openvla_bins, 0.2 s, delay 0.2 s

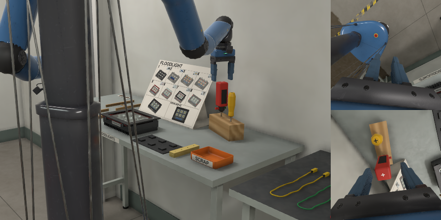R 245 -140 1733, 1 96 27, -94 10 -33, 69. L -389 52 1525, -1 97 25, 10 -25 96, 28. Base. Camera 557, 0 -97 -26

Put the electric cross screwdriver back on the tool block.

124 130 115 128 128 126 255 128 128 128 128 128 128 77 128 128 128
